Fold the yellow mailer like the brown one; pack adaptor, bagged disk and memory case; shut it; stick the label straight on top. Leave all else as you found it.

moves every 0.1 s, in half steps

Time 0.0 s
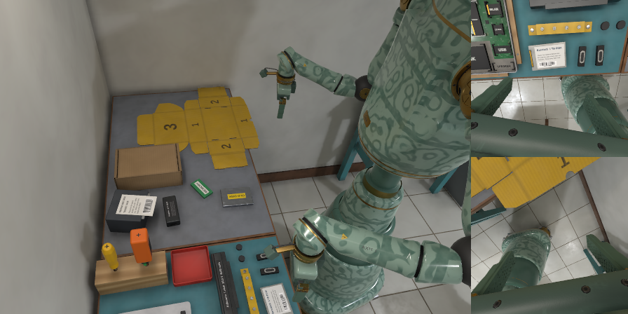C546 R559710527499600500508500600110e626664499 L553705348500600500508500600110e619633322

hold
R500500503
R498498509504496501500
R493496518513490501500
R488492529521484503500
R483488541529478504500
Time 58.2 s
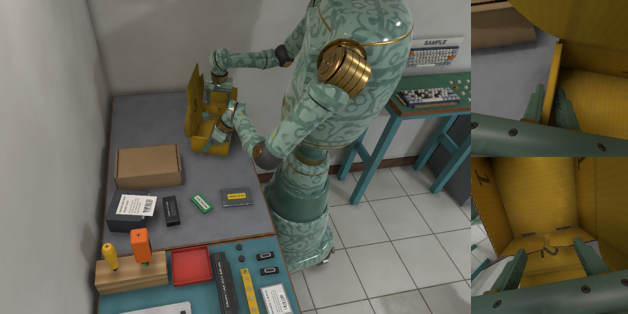C546 R496726548498600500400498509072e564680576 L486739493446584497514513598019e537678428

L500520497499500504500
hold
hold
hold
L501522496
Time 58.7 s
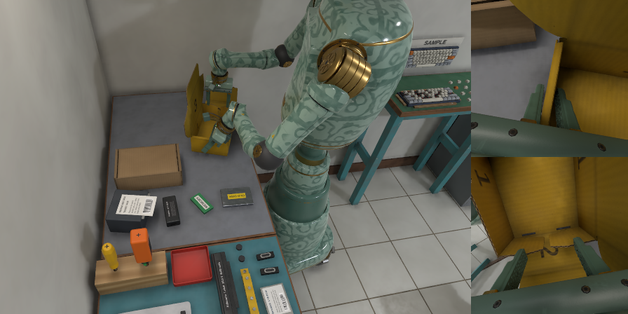C546 R496726548498600500400498509072e564680576 L486740493446584497514513598019e537678428

L501526496
hold
hold
hold
L498522496500500506490
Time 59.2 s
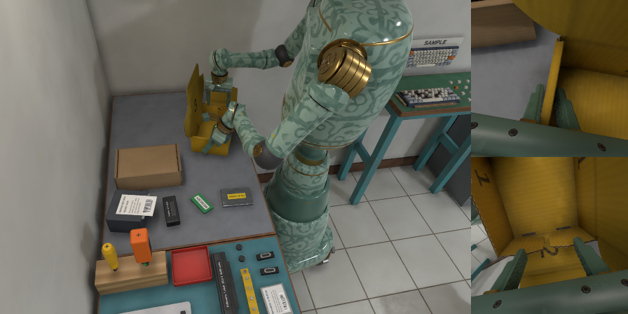C546 R496726548498600500400498509072e564680576 L486740493447584496514513598019e538678428

hold
hold
L500522497496502507492
hold
hold
L500526497
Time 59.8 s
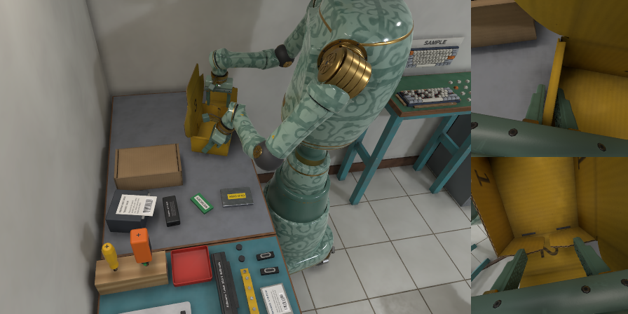C546 R496726548498600500400498509072e564680576 L486740493447585498514511598015e537678427

L500528497
hold
L500528497495500506509
hold
L498526499495500506510
L498524499496500507503
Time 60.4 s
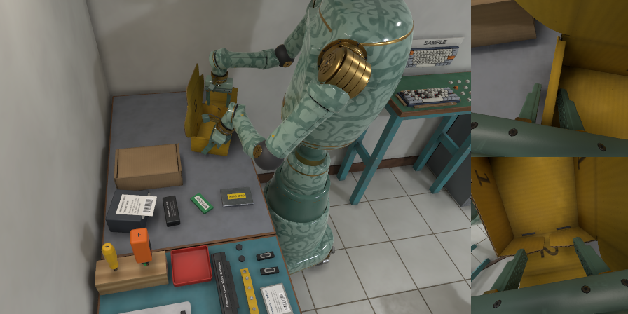C546 R496726548498600500400498509072e564680576 L486741493447585497514513598026e537678428

hold
hold
hold
hold
R504500501 L498516499501498508500
R504478501500500500500 L498512499
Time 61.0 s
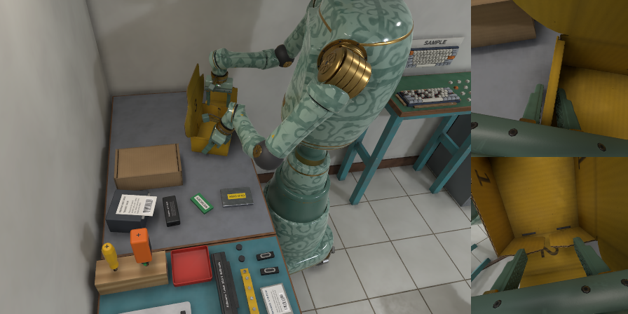C546 R497726548499600500400499509073e564680576 L486741493447585497515513598020e537678428

R506450500501500514500
R506434500503500530500 L498512499498498509496
R506440500505500536500 L498512499499498507500
R504452501505502534500
R509466511499514523500
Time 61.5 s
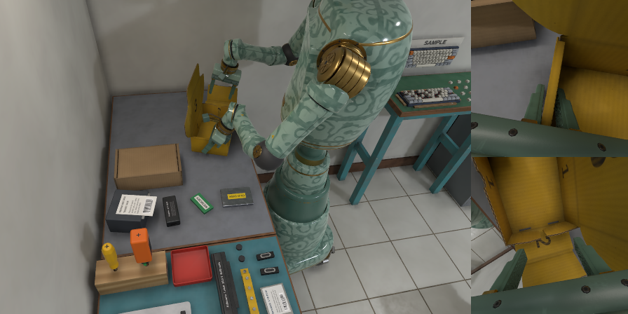C546 R498712548475597503404475509073e572680581 L486741493447585497515513598017e538678428

R514480520489526509500
R513488527485532502500
R511492530483534501500e530504502
R505496534485534502500
R502500534485534502500
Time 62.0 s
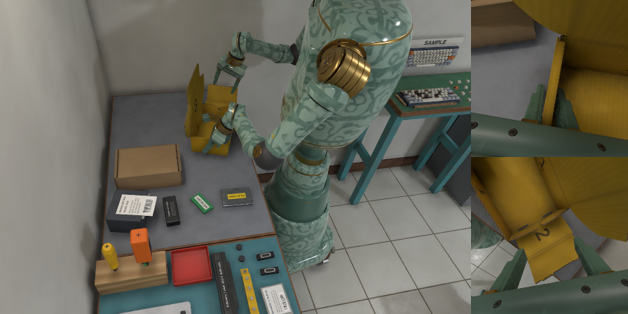C546 R501708555470595499412473538073e580681584 L486741493447585497514513598017e538678428

R499502534485534502500
R497504534485532502500
R497504534485532502500
R497504534485534502500
R497504534485534502500
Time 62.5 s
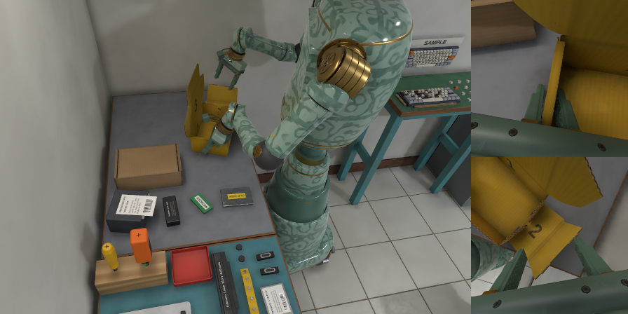C546 R501708564467594495429479567073e586681585 L486741493447585497514513598017e538678428

R494504534485534502500
R494506534485532502500e515504492
R497506534485532502500
R497504534485534502500
R497504534485534502500
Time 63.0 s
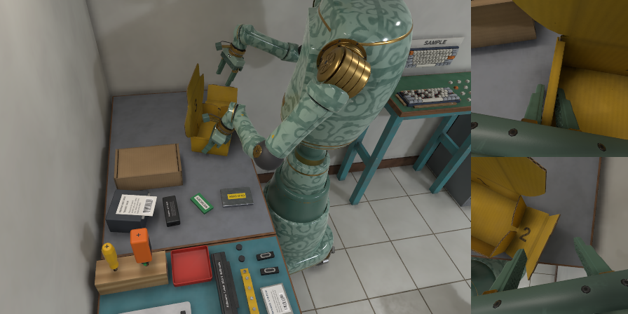C546 R500709573463592492453489588073e590682584 L486741493447585497514513598017e538678428

R495504533485534502500
R494504534485534502500
R495506536486532501500
R495506533485532502500
R496510531485534502500e506508481
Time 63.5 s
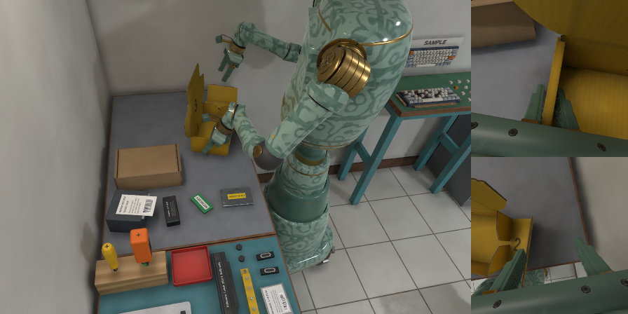C546 R499711582458590490482502598073e592682583 L486741493447585497514513598017e538678428

R495514530485534502500
R496522526485534502500
R497530519487532502500
R498544509490524502500
R497556503493516502500
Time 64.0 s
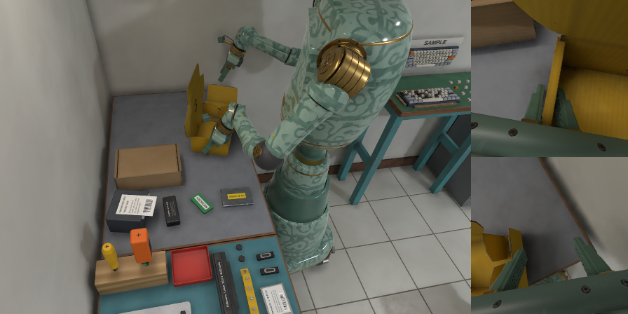C546 R498718588454588491510515598073e593684577 L486741493447585497514513598017e538678428

R498558499
R500552494
R500530497
hold
R500502500
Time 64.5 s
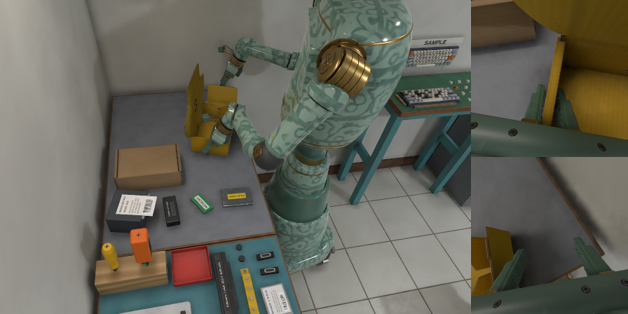C546 R498728587453588492513517598073e594685574 L486741493447585497514513598017e538678428

hold
R497498495
R493482475
R487468454
R486464443e485508466
R488468444
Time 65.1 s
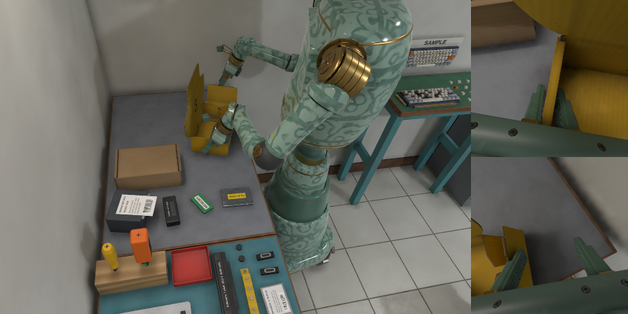C546 R496723579453588492513516598073e593686570 L486741493447585497514513598017e538678428

R489476445
R489484445
R493500457508500499500
R494512468518500497500
R495512466520500496500
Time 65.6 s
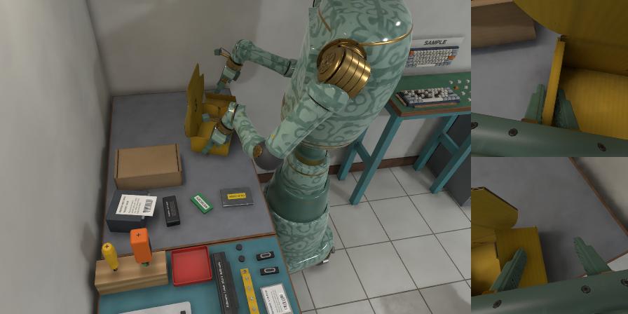C546 R494720567453588497514510599073e591688562 L486741493447585497514513598017e538678428

R493504459515500498500
R493504454511500499500
R493508457510500498500
R493512459508500497500
R494512461510498498500
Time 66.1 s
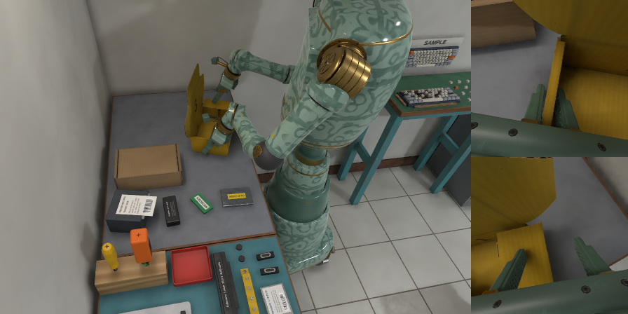C546 R493722556455589508514499599073e589688554 L486741493447585497514513598017e538678428

R495516464506498502500
R495520466503500505474
R493522465502500504500
R495520464503500500487
R495516475
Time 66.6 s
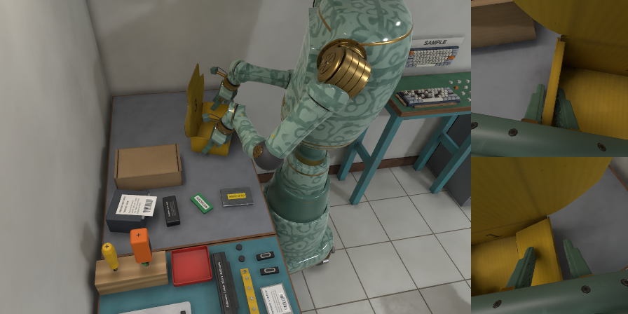C546 R491726546453587511514495599044e589688550 L486741493447585497514513598017e538678428

R498514490
R498518499503498500500
R500524503506498500497
R500528506507500498500
R500532506507500498494
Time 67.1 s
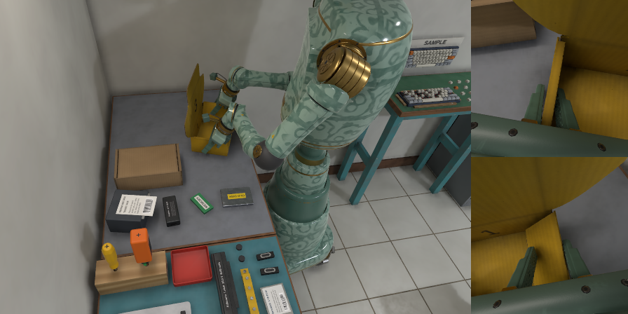C546 R491731545453587514513491599041e589688550 L486741493447585497514513598017e538678428

R501532508508500499500
R502532510508500499489
R501526511
R501524511503500497490
R501522511501500496490
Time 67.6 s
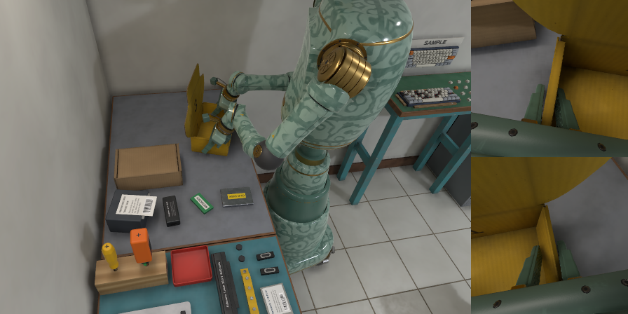C546 R492736547453586519514486598025e589688552 L486741493447585497514513598017e538678428

R501520511501500498500
R501520508503500503500
R502518507503500505500
R502520504502498507497
R502522504505498507500
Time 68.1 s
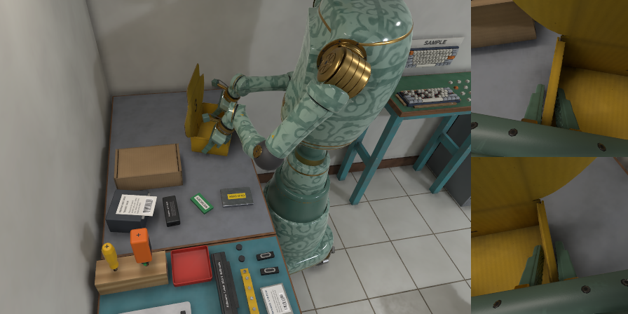C546 R491739549449584518513487598020e590688555 L486741493447585497514513598017e538678428

hold
R505518504502500501500
hold
hold
R505524504
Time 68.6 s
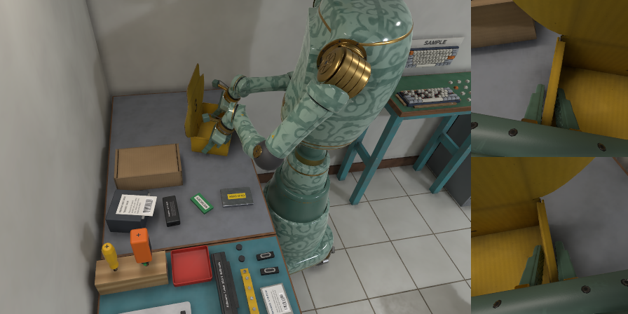C546 R491739549449584518513486598019e590688555 L486741493447585497514513598017e538678428

R502528504e501500514
R502528504
hold
hold
R502524504502498504490
